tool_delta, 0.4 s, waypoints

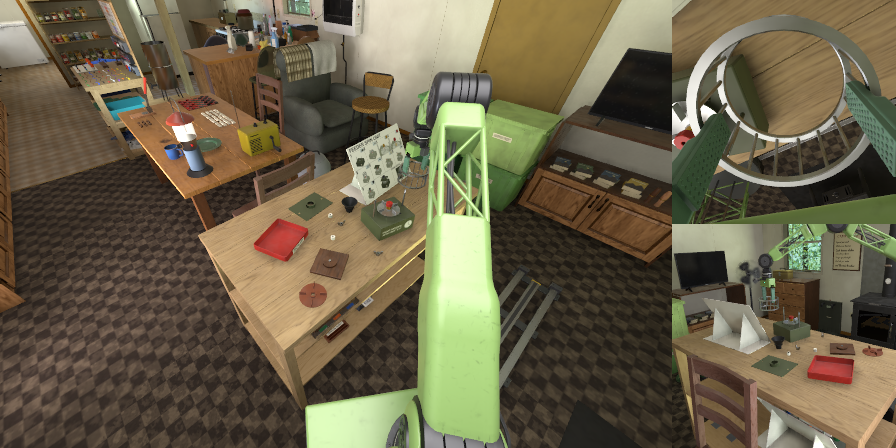R 358 670 1079, -1 100 0, 88 1 47, 98. Base. Head -8 43. Camera 892, 0 68 73, 100 0 0

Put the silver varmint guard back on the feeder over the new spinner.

R476429460500500500503 B500500500 E499500
